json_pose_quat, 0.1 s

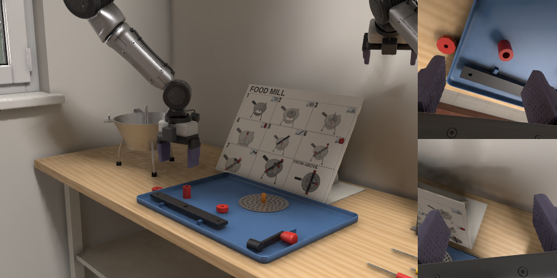R 385 -132 377, 72 -1 -70, -1 -100 0, 94. L 231 369 105, 0 0 -100, -22 -97 0, 86. Base. Camera -881 -168 447, 90 37 -23, 37 -93 0
{"right": {"position": [0.385, -0.132, 0.377], "rotation": [0.003, 0.921, -0.003, 0.390], "gripper": 0.094}, "left": {"position": [0.231, 0.369, 0.105], "rotation": [0.001, -0.994, 0.113, 0.002], "gripper": 0.086}, "base": [0.000, 0.000, 0.000]}

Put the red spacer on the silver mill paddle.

{"left": {"position": [0.211, 0.349, 0.085], "rotation": [0.001, -0.994, 0.106, 0.002]}}
